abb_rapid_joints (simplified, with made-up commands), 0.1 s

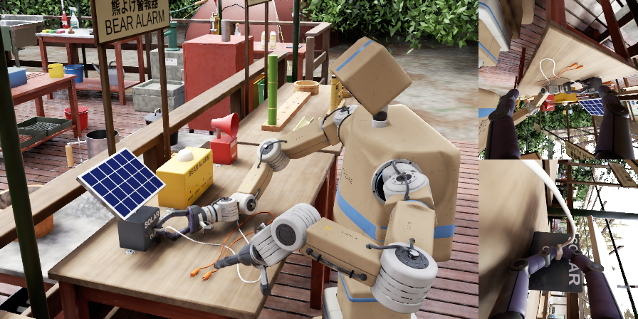R joints 65 24 -113 68 43 -15 77, 635 -108 56, 87 49 -1, 0 3 100, 2, tips 0 -8 144, 0 10 146. L joints 75 75 -60 114 -60 31 -27, 377 253 161, 16 -76 -63, 98 21 0, 126, tips 0 75 146, 0 -74 147. Torso joints 416. Base. Camera 416 1303 811, -1 -93 -35, -100 2 -1
T_ROB_R: MoveAbsJ [64.8,24.4,-112.7,67.6,43.4,-14.8,76.8], v10, fine, tool0;
T_ROB_R: g_MoveTo 1.6;
T_ROB_R: Set_thumb [0.0,-8.5,144.5];
T_ROB_R: Set_index [0.0,9.8,145.6];
T_ROB_L: MoveAbsJ [75.0,75.2,-59.5,114.3,-59.9,31.1,-27.0], v10, fine, tool0;
T_ROB_L: g_MoveTo 126.1;
T_ROB_L: Set_thumb [0.0,74.6,146.0];
T_ROB_L: Set_index [0.0,-74.0,146.6];
Set_torso [415.6];
Set_base [0.0,0.0,0.0];

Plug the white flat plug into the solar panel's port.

T_ROB_R: MoveAbsJ [64.8,24.1,-112.4,66.3,42.9,-14.3,77.6], v60, fine, tool0;
T_ROB_R: g_MoveTo 0.0;
T_ROB_R: Set_thumb [0.0,22.3,123.3];
T_ROB_R: Set_index [0.0,-36.3,108.7];
T_ROB_L: MoveAbsJ [75.1,75.1,-59.5,114.1,-60.0,31.1,-27.0], v10, fine, tool0;
Set_base [0.1,0.0,0.0];
